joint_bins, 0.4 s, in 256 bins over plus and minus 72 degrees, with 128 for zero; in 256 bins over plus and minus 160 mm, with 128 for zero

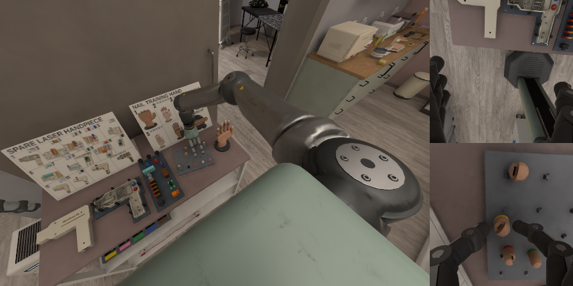R joints 84 20 -124 56 -57 16 -40, 625 -234 36, -4 1 -100, -99 13 4, 26, tips 0 -23 145, 23 102 129, 0 21 147, -23 100 131. L joints -17 134 23 124 -64 34 -123, 427 339 390, 0 0 -100, 0 -100 0, 126, tips 0 76 145, 23 -74 147, 0 -74 147, -23 -74 147. Torso joints 818. Base. Head -35 53. Camera 117 -42 746, 49 -34 -80, -57 -82 0

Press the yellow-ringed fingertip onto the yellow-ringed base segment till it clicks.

128 128 128 127 128 128 128 25 128 133 128 128 128 128 128 122 128 128 127 129 128 128 128 128 128 128 128 255 128 128 128 128 128 128 128 128 128 128 128 128 128 128 128 128 128 128
